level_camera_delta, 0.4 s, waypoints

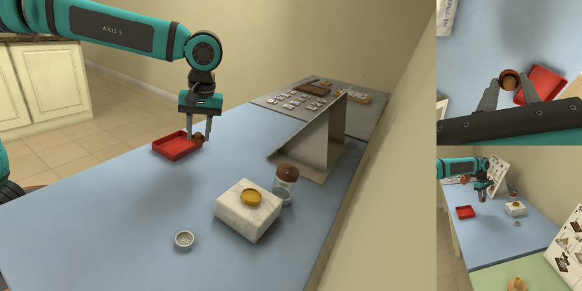R -24 313 576, 0 100 -1, -100 0 -2, 38. Camera 423, 5 51 86, 99 -10 0

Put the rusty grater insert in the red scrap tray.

R433534588501500500490
